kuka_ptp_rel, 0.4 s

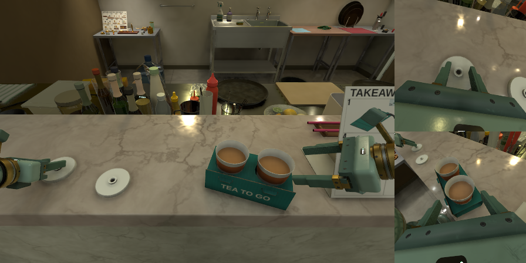R joints 72 89 -76 132 -88 39 -32, 400 -244 141, 46 65 -61, 82 -57 1, 93. L joints 27 85 -45 112 -143 31 35, 491 436 36, 76 -10 -65, -13 -99 1, 42. Torso joints 430. Base. Head 0 40. Camera 123 0 469, 77 0 -64, 0 -100 0

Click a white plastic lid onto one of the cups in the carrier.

L: PTP_REL {A1 -0.44, A2 -1.52, A3 -0.23, A4 -1.35, A5 -1.08, A6 -0.44, A7 0.05}
